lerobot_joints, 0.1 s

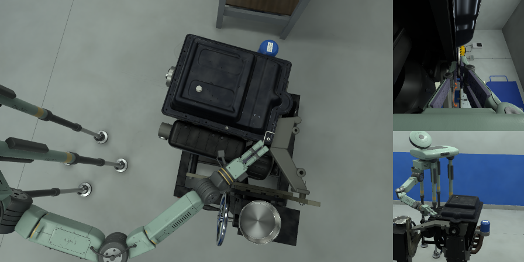R joints -27 78 -86 67 -138 -1 -54, 523 796 947, -7 100 0, 1 0 100, 4. Torso joints 617. Camera 476 552 1885, -14 9 -99, 56 83 0
{"j1.pos": -26.8, "j2.pos": 77.9, "j3.pos": -85.8, "j4.pos": 66.7, "j5.pos": -138.4, "j6.pos": -0.9, "j7.pos": -53.9, "grip.pos": 3, "t1.pos": 617.4}

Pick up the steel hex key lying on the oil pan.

{"j1.pos": -27.1, "j2.pos": 72.8, "j3.pos": -76.8, "j4.pos": 70.5, "j5.pos": -139.4, "j6.pos": 8.4, "j7.pos": -53.9, "grip.pos": 0, "t1.pos": 617.3}
